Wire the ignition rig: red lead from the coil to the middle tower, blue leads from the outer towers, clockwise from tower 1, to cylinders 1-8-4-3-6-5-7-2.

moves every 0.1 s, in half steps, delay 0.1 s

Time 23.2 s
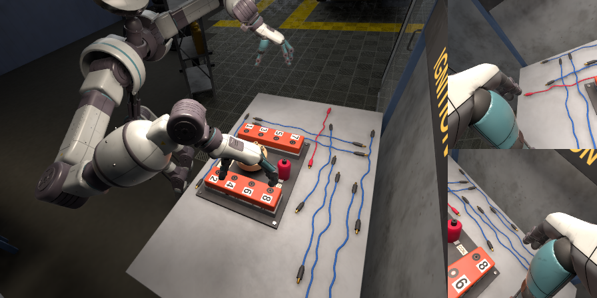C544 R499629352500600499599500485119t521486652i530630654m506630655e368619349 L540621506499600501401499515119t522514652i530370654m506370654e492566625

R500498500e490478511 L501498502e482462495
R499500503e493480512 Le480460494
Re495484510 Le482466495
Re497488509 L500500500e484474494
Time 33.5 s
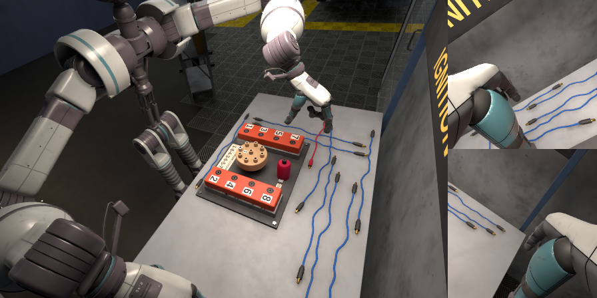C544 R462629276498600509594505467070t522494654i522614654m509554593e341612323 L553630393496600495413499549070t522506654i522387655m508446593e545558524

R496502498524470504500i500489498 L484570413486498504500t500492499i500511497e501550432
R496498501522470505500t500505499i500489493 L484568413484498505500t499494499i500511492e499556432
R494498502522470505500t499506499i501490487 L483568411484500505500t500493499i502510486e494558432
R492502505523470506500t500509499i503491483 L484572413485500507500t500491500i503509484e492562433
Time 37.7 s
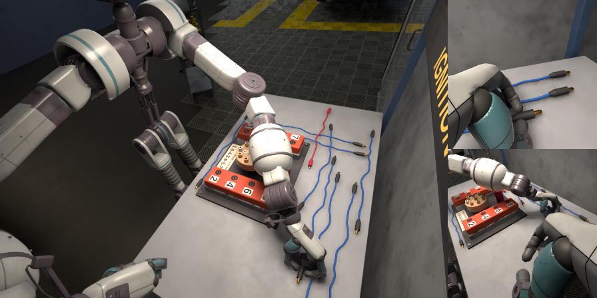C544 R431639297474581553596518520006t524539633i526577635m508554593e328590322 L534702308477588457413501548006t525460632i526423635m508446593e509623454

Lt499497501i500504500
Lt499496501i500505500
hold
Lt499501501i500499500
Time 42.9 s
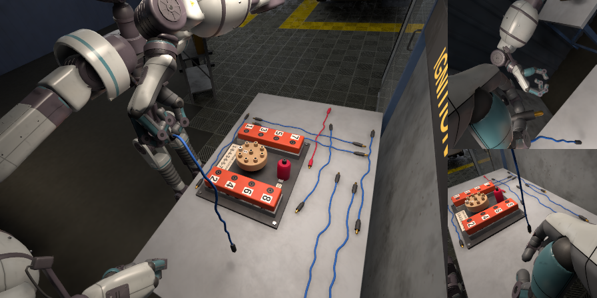C544 R431639297474581553596518520006t524539633i526577635m508554593e328590322 L458582345533591475562500579000t523456633i529428635m508444578e527542469

L406528506494522494500t504481490i502518490
L424548504495518496500t504485492i502514492
L438562504496516498500t503486493i502513493
L461566506496510498500t503484492i502515492
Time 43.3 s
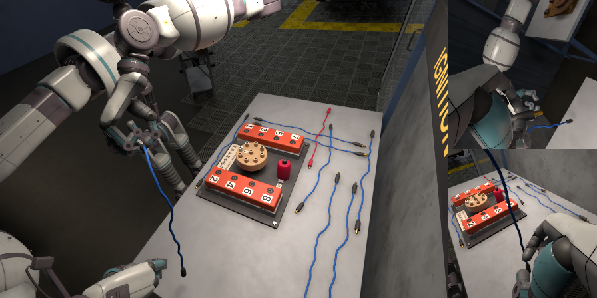C544 R431639297474581553596518520006t524539633i526577635m508554593e328590322 L439590346532588466573500569000t524456633i528428635m508444578e524544461

L483566514495504496500t503486493i501513493e505526497
L510556527493498493500
L534540542488492489500
L555522555486486485500t503484492i503515492
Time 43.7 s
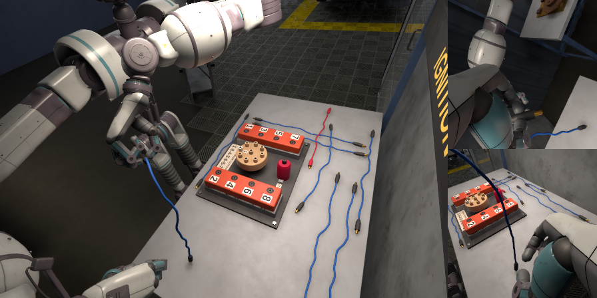C544 R431639297474581553596518520006t524539633i526577635m508554593e328589322 L438602349536585462574499568000t524456633i527428635m508444578e524550460

L569510565484482482500t504481490i504517490
L575510568482482480500t504478488i504520488
L579518566482482480500t505475485i505523485
L581530562482484480500t505473483i506525483e534522571
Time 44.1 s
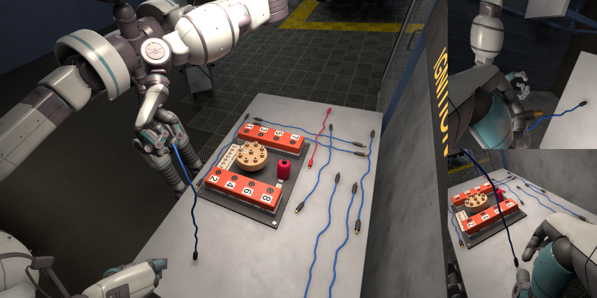C544 R431638297474581553596518520006t524539633i526577635m508554593e328589322 L452605362550575457565500576000t524456633i527428635m508444578e532552473

L581542559482484480500t506470481i506527481
L582552556484484482500
L582560556486484483500
L583564554485486481500t505471481e525564575
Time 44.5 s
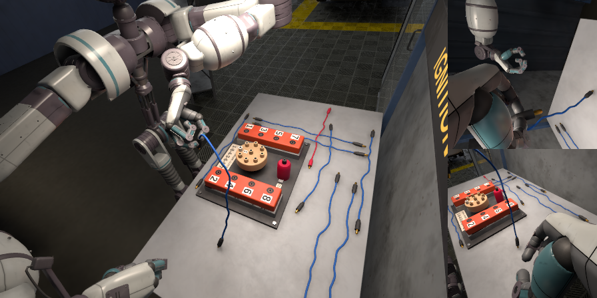C544 R431639297474581553596518520006t524539633i526577635m508554593e328589322 L470613374564562455556502583000t524456633i527428635m508444578e539560488

L581566555485488481500e521566580
L579568556486490485500e519568588
L579570559487492487500e515568597
L577568560490496488500e509564609
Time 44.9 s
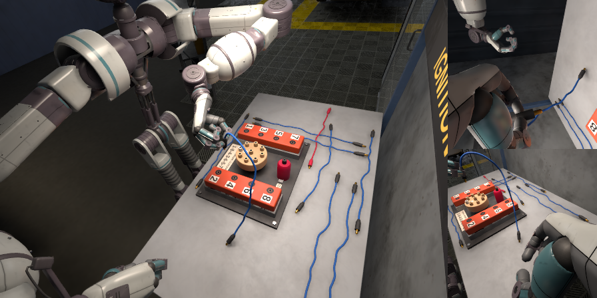C544 R431639297474581553596518520006t524539633i526577635m508554593e328590322 L487627386574550454550505586000t524456633i527428635m508444578e544574505

L577568560491498489500t505473483i506526482e501558619
L575572561493502493500t504476486i505523485m500500499e493552626
L572572563492504495500t503480488i504520488m500499497e486546633
L572570563492506495500t503483491i503516491e480540630
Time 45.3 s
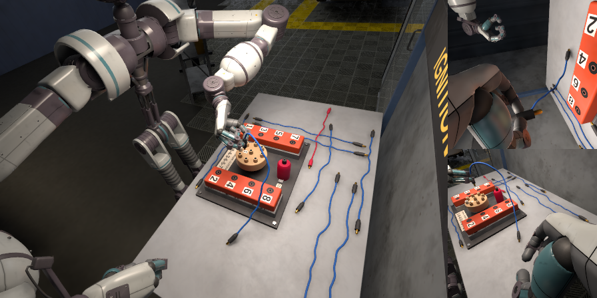C544 R431639297474581553596518520006t524539633i526577635m508554593e328589322 L503641398577542451550508586000t524456633i527428635m508444578e545586530

L569568562493506497500t502486493i502514493m500500499e474536624
L562564555494506499500m500501501e470532605
L550550544494506499500t503486493m500501502
L532532527
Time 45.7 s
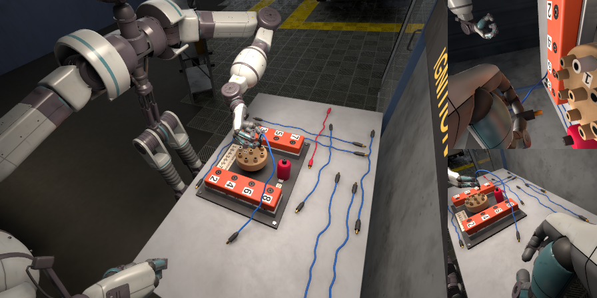C544 R431638297474581553596518520006t524539633i526577635m508554593e328589322 L516654410575538446554511583000t523456633i527428636m508444576e540594555

L512516511
L503502501t503484491i503515491m500500501
Lt503486492i503514492
hold
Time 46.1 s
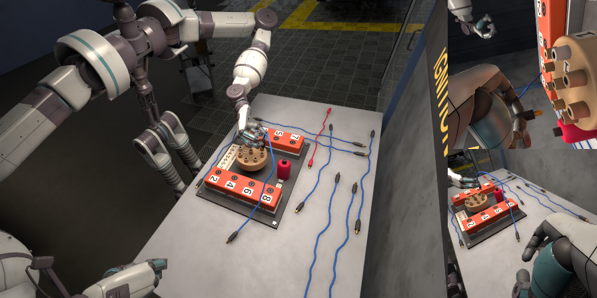C544 R431639297474581553596518520006t524539633i526577635m508554593e328590322 L519657413575538445555512583000t524456633i527428635m508444578e537596562

Lt503486493
hold
L500498500
hold
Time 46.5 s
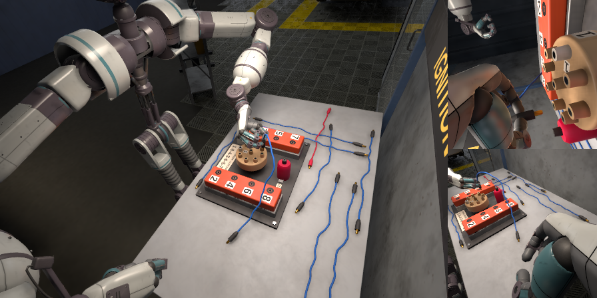C544 R431639297474581553596518520006t524539633i526577635m508554593e328590322 L519657413575538445555512583000t524456633i528428635m508444578e537596562

L500498500
hold
hold
L496506501499500498500
L493514500497500499500
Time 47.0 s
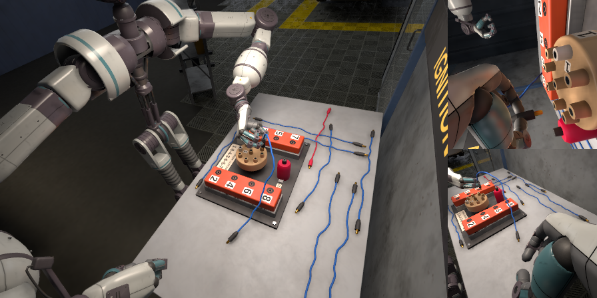C544 R431639297474581553596518520006t524539633i526577635m508554593e328590322 L519656413575538445555512583000t524456633i528428635m508444578e537596562

L492522498
L494522499497500499500
L497520499
L498520501e499510496
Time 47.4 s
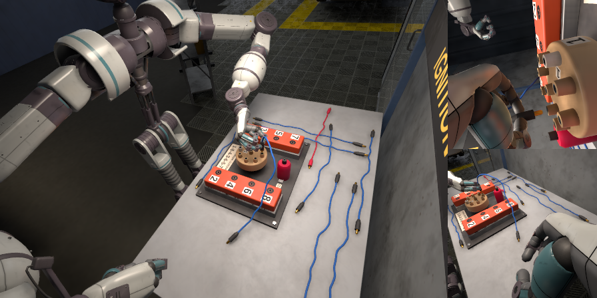C544 R431639297474581553596518520006t524539633i526577635m508554593e328590322 L518660412575536445555513583000t524456633i528428635m508444578e536600562

L500514500e501504494
L500510500
hold
hold
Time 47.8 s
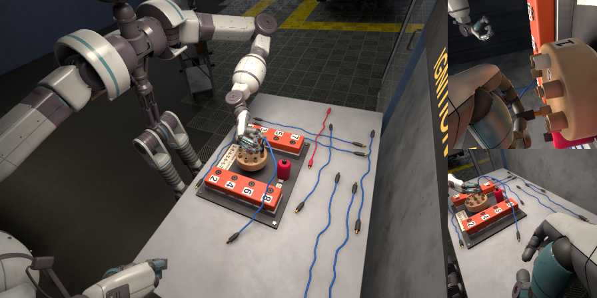C544 R431639297474581553596518520006t524539633i526577635m508554593e328590322 L518663412575536445555513583000t524456633i528428635m508444578e536602561

L500502500t504483491i503516491
Lt504480489i504519489
Lt504477487i502522486
L502504503t505475485i501524483
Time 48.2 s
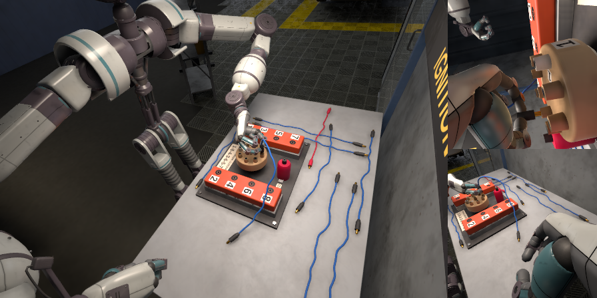C544 R431639297474581553596518520006t524539633i526577635m508554593e328590322 L517663412575536445555513583000t523456633i529428636m508444578e536602561

L501504502498500501500t506474484i505525483
L501508502t506477487i505522486m500500499
L501510502498500501500t505481490i504519489m500499498
L501512502497500502500i504518489m500500499
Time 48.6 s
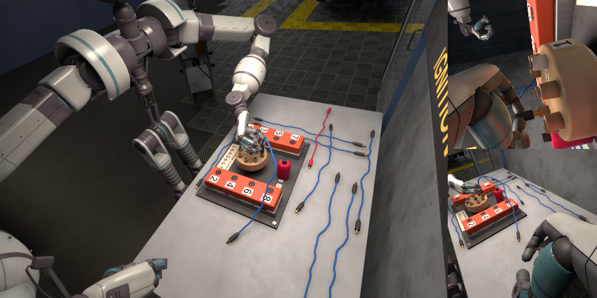C544 R431639297474581553596518520006t524539633i526577635m508554593e328590322 L518664413575536444555514583000t522456633i527428636m508444578e536603562

L501516502t506478487i505521486
L504518502t507475485i505524484m500501501
L503516501498500501500t507473483i506526482
L502520503t508471481i507528480m500500501
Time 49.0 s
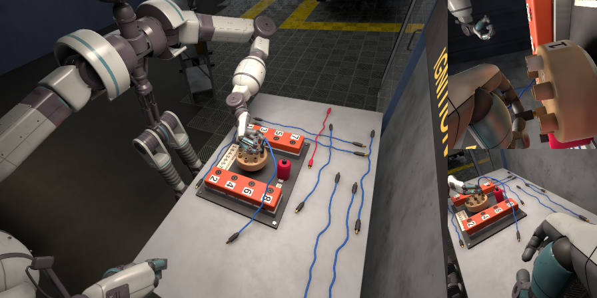C544 R431639297474581553596518520006t524539633i526577635m508554593e328590322 L518665413574536444555516582000t522455633i527428636m508444577e535605563

L502524503
L504526502t507472482
L504530502
L504530502
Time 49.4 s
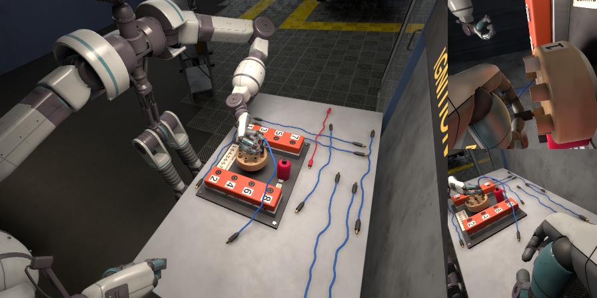C544 R430639297474581553596518520006t524539633i526577635m508554593e328590322 L518666413574536443555517582000t519455632i527427636m508444578e534606563

L504526502
hold
hold
hold
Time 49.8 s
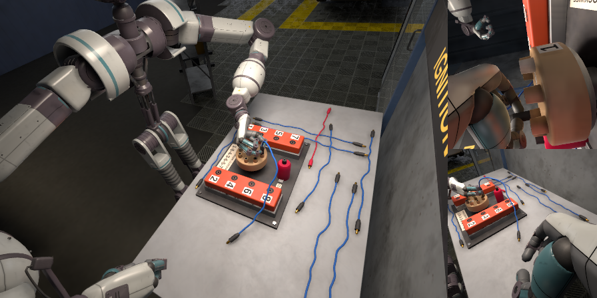C544 R430639297474581553596518520006t524539633i526577635m508554593e328590322 L518668413574536443555517582000t518454632i527427636m508444578e534607563

L505508504
L505498504
L504496502
Le502490499
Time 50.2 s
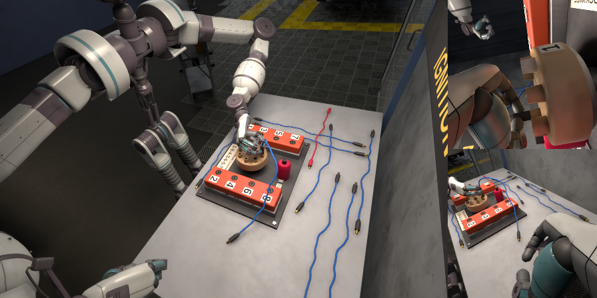C544 R431639297474581553596518520006t524539633i526577635m508554593e328590322 L518667413574537444554516582000t519454632i527427636m508444578e534607563

hold
hold
L500500500
hold
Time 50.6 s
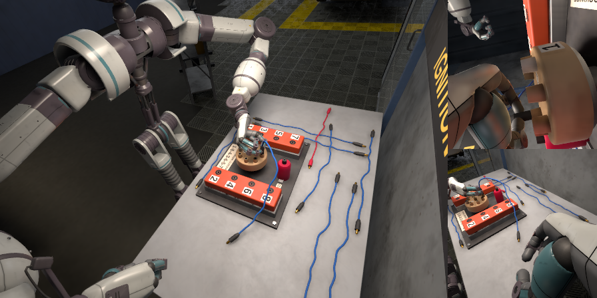C544 R431638297474581553596518520006t524539633i526577635m508554593e328590322 L518667413574536444555516582000t520455632i527427636m508444578e534606562

hold
hold
L500500500
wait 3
Lt508473483i506527481
L501500502t504486493i503514492
L502500503t500501500i500501500
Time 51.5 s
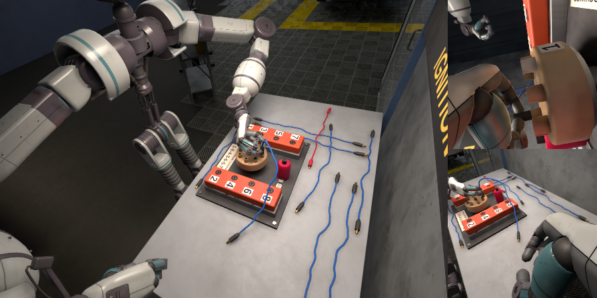C544 R431638297474581553596518520006t524539633i526577635m508554593e328590322 L518667412574536444555516582000t520455632i527427636m508444578e534606562

Li499500500
L504502502t500501500i499499500
Lt500501500
Lt500502500i500499500
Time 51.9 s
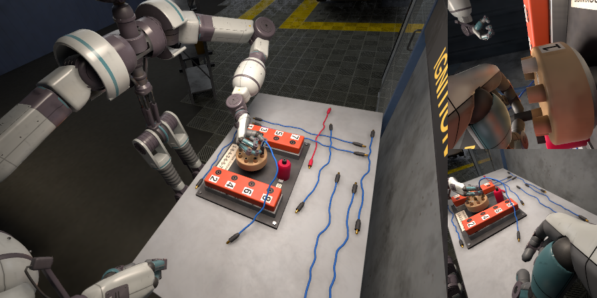C544 R431638297474581553596518520006t524539633i526577635m508554593e328590322 L518667413574536443555516582001t520456633i526425637m508444578e534606562

Lt501506500i500496499m500500502
Lt503505500m500501507
Lt503503500i500497498m500502509
Lt503500501m500502509
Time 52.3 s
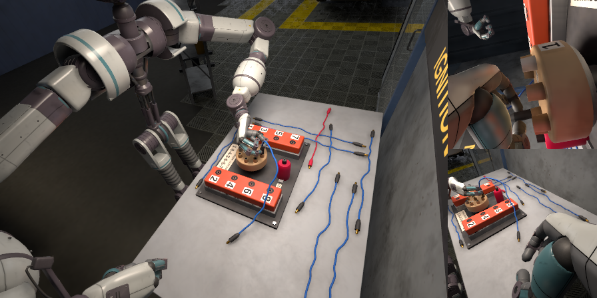C544 R431639297474581553596518520006t524539633i526577635m508554593e328590322 L518667413574536444554516582008t521461633i526421636m508445582e534606563

Li500501500m500500507
Lm500500506
L493498504t501500500
L488494510i500501500m500500502
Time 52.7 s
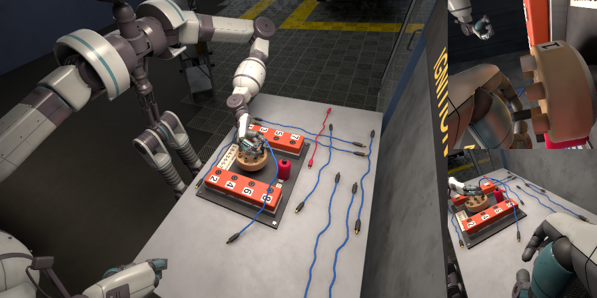C544 R431639297474581553596518520006t524539633i526577635m508554593e328590322 L518667413574536444555516582007t524461634i526422635m508446592e534606563

L480492513501500502500
L474490512505500504500
L473492499509500511500
L479496478512502518500e523468459
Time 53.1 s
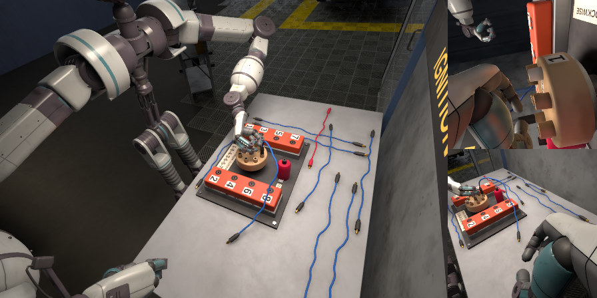C544 R431638297474581553596518520006t524539633i526577635m508554593e328590322 L513665415573539444554516583006t524461633i526422635m508446593e534605564

L483502459516502525500e531458437
L486506449521502529500e532448424
L485506448523502532500e530442418
L486506449522502534500e529438417
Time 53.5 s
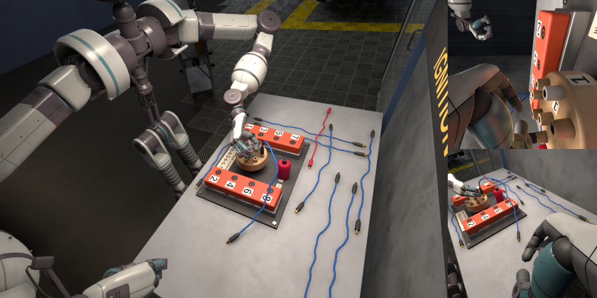C544 R431638297474581553596518520006t524539633i526577635m508554593e328590322 L510667407564558449553515584006t524461633i526422635m508446593e539597553

L486506449522502534500e525436414
R500498500500500500500 L487506447522500534500e519432411
R500498500 L487504444521498532500e514430408
L487508444522498531500
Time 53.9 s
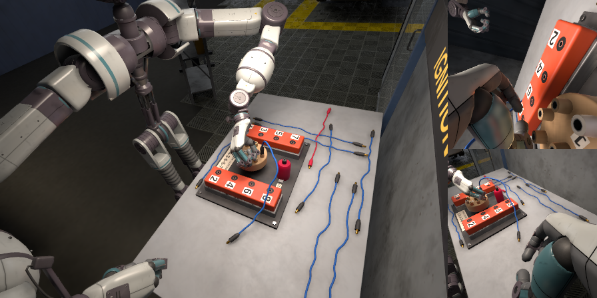C544 R431638297473581553596519520006t524539633i526577635m508554593e328590322 L506669397548578459550514586006t524461633i526422635m508446593e544585535

L487512447524496530500
L487508444523492528500
L487510444522490526500
L487512444522486526500
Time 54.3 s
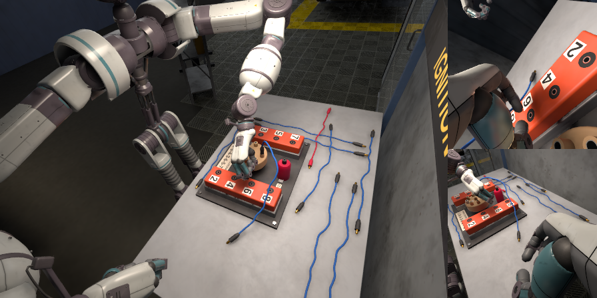C544 R431639297473581553596519520006t524539633i526577635m508554593e328590322 L503672386532591475543510590006t524461633i526422635m508446593e545571514

L487510444519482526500
L486512442518480524500e473458403
L485514443516476521500e472474413
L487512444513474520500e479500430
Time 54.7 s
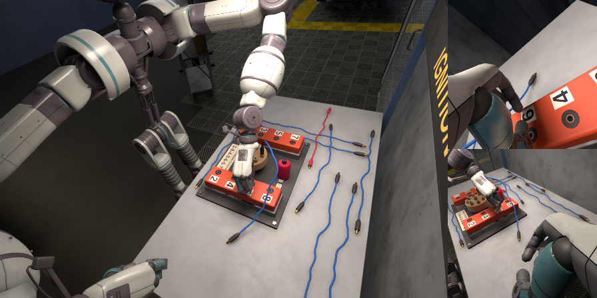C544 R431639297473581553596519520006t524539633i526577635m508554593e328590322 L500675375517598491530503595006t524461633i526422635m508446593e541560493

L487516447509472521500e489542457
L488518448506470520500e499574477
L488516448504468517500e500590488
L489518450501466516500e497592488
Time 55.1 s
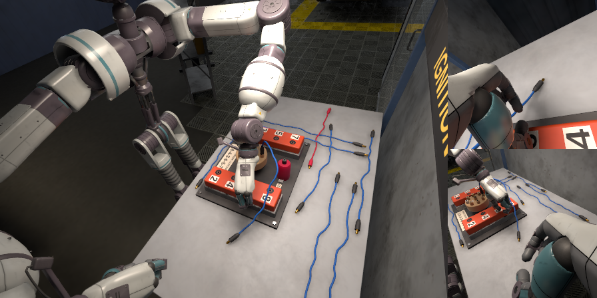C544 R431639297473581553596519520006t524539633i526577635m508554593e328590322 L496678364503600501510499600006t524461633i526422635m508446593e538566482

L488518448497464514500e492578484
L488518448497464514500
L486520449497464514500
L488518448494464513500
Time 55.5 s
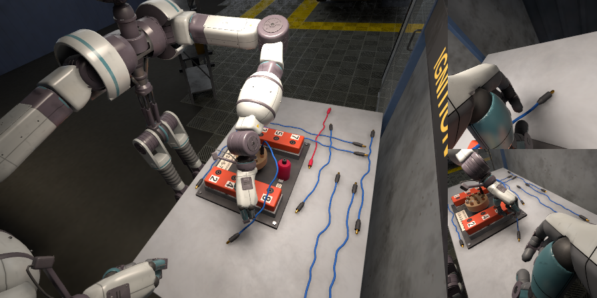C544 R431639297473581553596519520006t524539633i526577635m508554593e328590322 L493682353492600500484499599006t524461633i526422635m508446593e536582478

L488522453493466512500
L488528460494470509500
L491532468495476508500e479550483
L492534477496484505500e482540488
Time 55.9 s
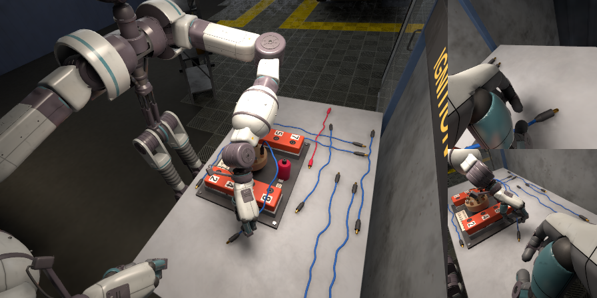C544 R431639297473581553596519520006t524539633i526577635m508554593e328590322 L490687343484598494462499592006t524461633i526422635m508446593e532594473

L497526488497492502500e490528495
Le496516501
hold
hold
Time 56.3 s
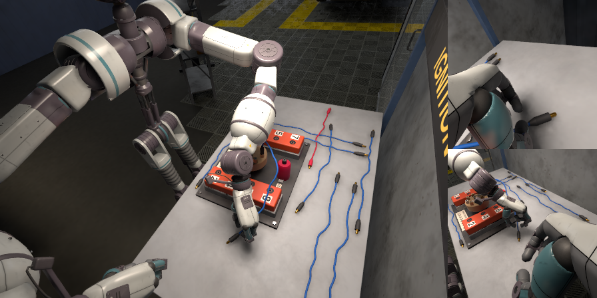C544 R431639297473581553596518520006t524539633i526577635m508554593e328590322 L489691341482598492457499590006t524461633i526422635m508446593e529601471

hold
hold
L490508495
L477520491
